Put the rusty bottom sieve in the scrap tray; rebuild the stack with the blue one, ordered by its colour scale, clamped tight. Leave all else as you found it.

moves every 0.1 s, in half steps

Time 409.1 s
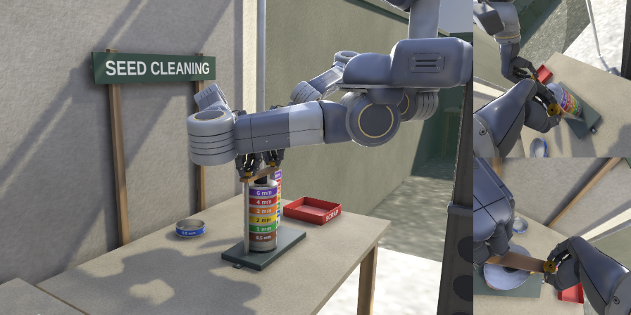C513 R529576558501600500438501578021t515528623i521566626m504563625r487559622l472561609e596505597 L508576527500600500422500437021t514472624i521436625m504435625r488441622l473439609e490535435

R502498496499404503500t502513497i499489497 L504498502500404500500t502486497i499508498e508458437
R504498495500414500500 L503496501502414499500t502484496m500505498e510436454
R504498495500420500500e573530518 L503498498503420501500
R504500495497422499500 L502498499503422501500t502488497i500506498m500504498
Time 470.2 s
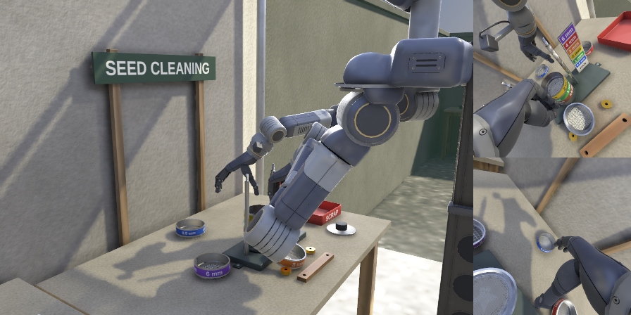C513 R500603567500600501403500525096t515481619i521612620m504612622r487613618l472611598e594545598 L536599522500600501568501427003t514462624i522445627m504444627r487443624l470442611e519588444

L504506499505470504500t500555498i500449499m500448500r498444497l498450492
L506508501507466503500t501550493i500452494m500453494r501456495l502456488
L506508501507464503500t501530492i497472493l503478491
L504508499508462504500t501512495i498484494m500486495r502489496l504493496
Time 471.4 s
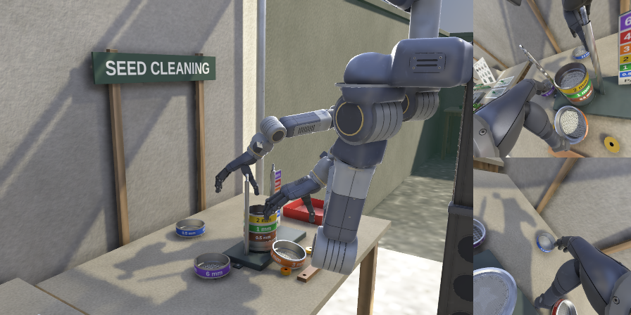C513 R500603567500600501403500525096t515481619i521612620m504612622r487613618l472611598e594545598 L537609524487599510599513498096t515519619i521392623m504387622r488387618l472389598e553601453

L504540499507470503500e527504501
L504546499505476504500
L502550499504482502500
L502552499503490501500
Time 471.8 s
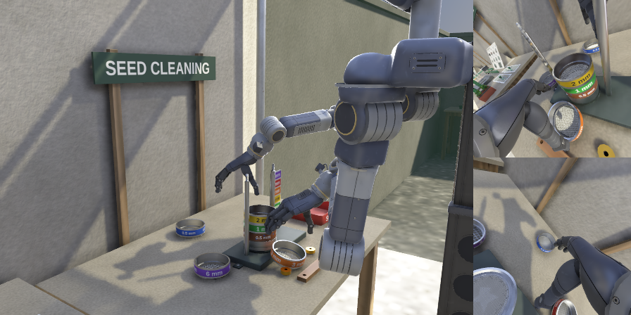C513 R500603567500600501403500525096t515481619i521612620m504612622r487613618l472611598e594545598 L538620524483598511597515518096t515518620i521392623m504387622r488387618l472389598e557602452

L502546499
L502536499
L502520499
hold
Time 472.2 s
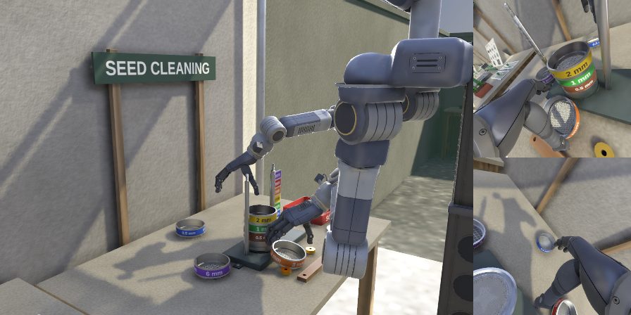C513 R500603567500600501403500525096t515481619i521612620m504612622r487613618l472611598e594545598 L538627524483598511597515519096t515518620i521392623m504387622r488387618l472389598e558602449

L502500499
hold
R501498497 L501500497
R493496483 L501518497502500499500
R487494463500502500500 L501544497502500496500t500498501i501500500m500502501r500503502l500505504
R498494443500506500500 L501546497t500495503i500507502m500505503r500505503l500509506
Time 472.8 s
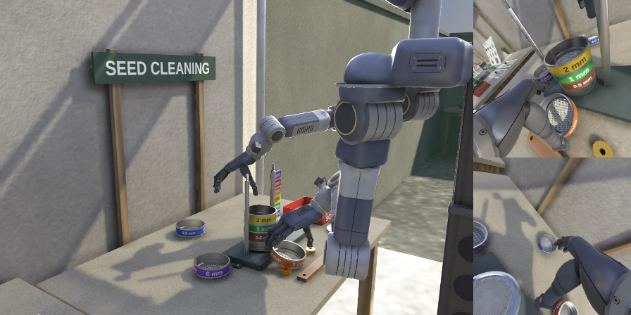C513 R499603563500600500403500526096t515481619i521612620m504612622r487613618l472611598e592545597 L538632524484598512597514518096t515518620i521392623m504387622r488387619l472390599e559603448

R517496428500508500500 L501534497i500507502r500506503
R542498430500508500500e487506492 L501518497t500495502i500501500m500505502r500506502
R563500440500510500500e503506501 Lt500499500i500497499m500505501r500506501l501503502
R568502451498508501500e511512502 Lm500505501r500505500l501504502
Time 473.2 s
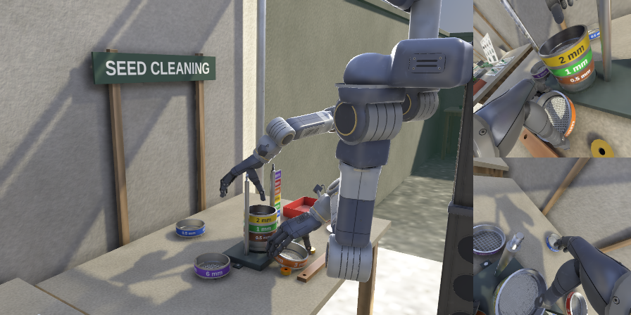C513 R504602551500600500405500531096t515481619i521612620m504612622r487613618l472611598e589546595 L538636524484598513597513519096t515517621i521397625m504393624r488394622l472398604e560603446

R561504458e509512499 Lr500504500
R547506466500502500500 Lm500506500r500504500
R535508474 Lr500505500l500502501
R520506484 Lm500505500l500503501
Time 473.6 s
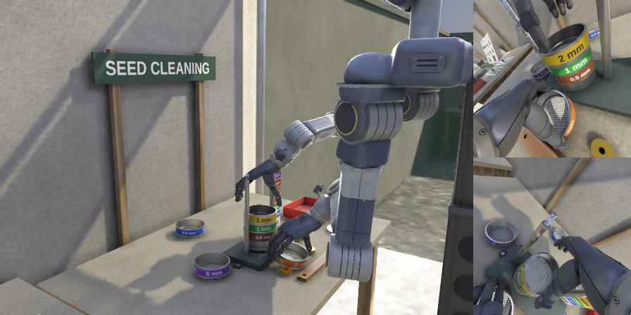C513 R516604543499600500406499534096t515481619i521612620m504612622r487613618l472611598e591549595 L538637524485598512597513519096t515517621i521396625m504399625r488400622l473402606e560603446

Lm500506500r500504500
Lm500501500r500505500l500502501
R502498499 Lt500486504i500507502m500503500r500501500l500499500
Lt500468505i500516504m500508501
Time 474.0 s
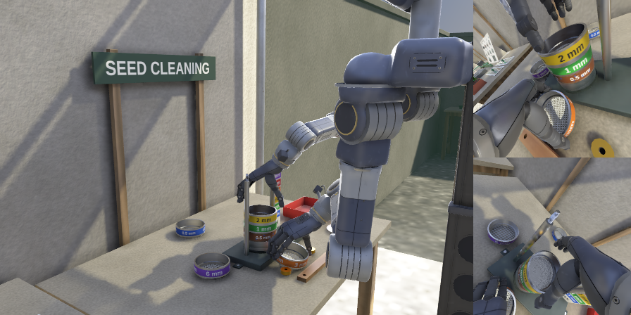C513 R518604541500600500406500534096t515481619i521612620m504612622r487613618l472611598e591550595 L538637524485598512597513519096t515516621i521397625m504402625r488405622l472404607e560603446

Lt501453503i499523504m501513500r500502500
L500498500i499523504m501514500r500507501
L499494498m501515500r500508501
L499488498i499523504m501516500r500509501
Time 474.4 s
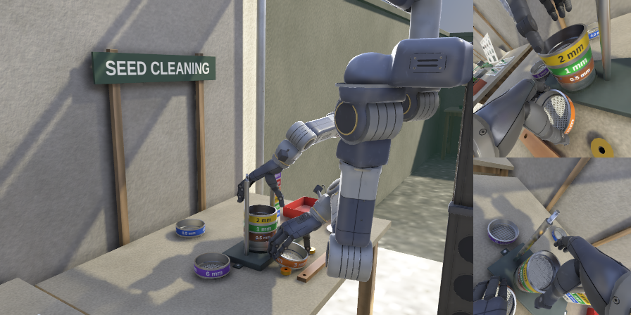C513 R518604542500600500406500534096t515481619i521612620m504612622r487613618l472611598e591550595 L538636524485598512597513518096t516511623i521398625m504401625r488404622l473404606e560603446

L499478498t499458502i499524504r500508501
L495464493
L489452488
L474458472497510499500
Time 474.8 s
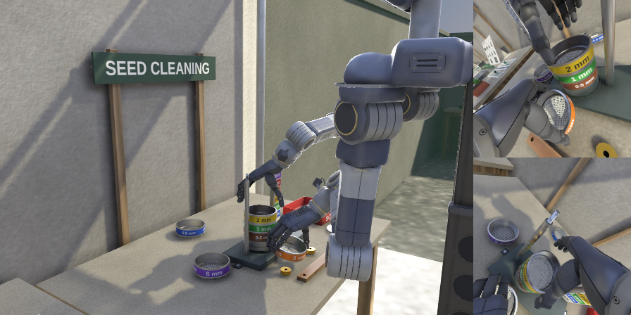C513 R518604542500600500406500534096t515481619i521612620m504612622r487613618l472611598e591550595 L537631523485598512597513518096t517512623i521398625m504401625r487404622l473404606e560603446

L456470457496522498500t498458502r501507500
L448484448493530497500
L446492445493534497500
L446496445492534498500
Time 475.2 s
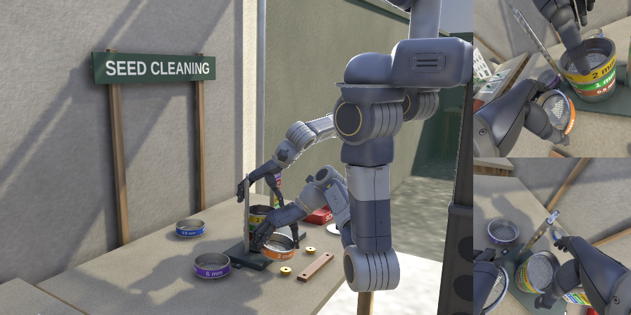C513 R518604541500600500406500534096t515481619i521612620m504612622r487613618l472611598e591550595 L528625514489599510599511501096t516512623i521398625m504401625r488404622l473404606e569602432

L445498448492534498500
L445498448492536498500
L447498447492536498500t497459502r501508501
L447498447492534498500
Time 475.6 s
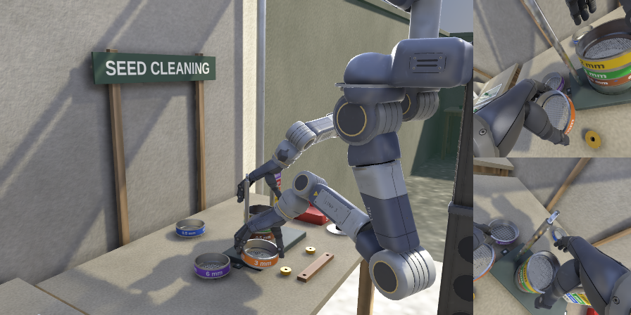C513 R518604541500600500406500534096t515481619i521612620m504612622r487613618l472611598e591550595 L514625501494600506595508471096t516512623i521398625m504401625r488404622l473404606e580598424

L445498448493534497500
L445498448493534497500
L446498449492534498500
L448498448492536498500
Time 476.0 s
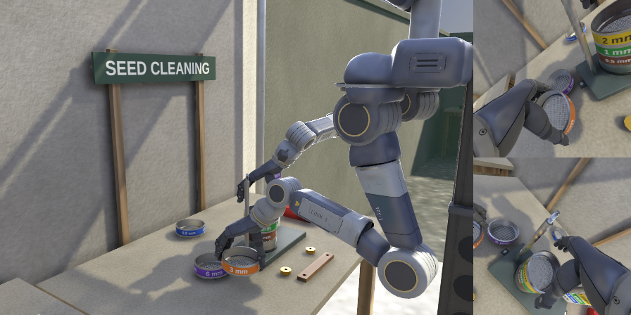C513 R518604541500600500406500534096t515481619i521612620m504612622r487613618l472611598e591550595 L502625490497600502585503448096t515512623i522398625m504401625r488403622l473404606e582599427

L448500448492536498500
L450510452492534498500
L455524455492534498500
L469534468493524497500
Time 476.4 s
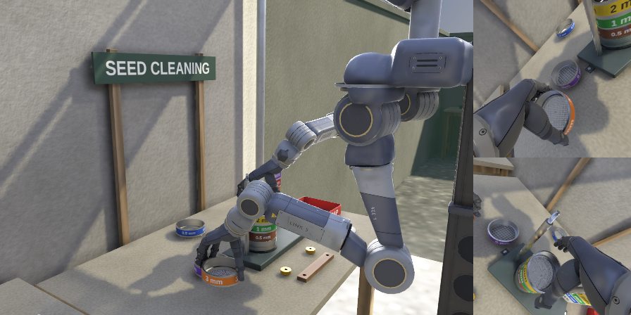C513 R518604541500600500406500534096t515481619i521612620m504612622r487613618l472611598e591550595 L492627480499600497571499430096t515512623i522398625m504400625r488403622l473404606e576601437

L484536484497512499500
L497524492498504501500
L502510496t499460502m501517500
hold
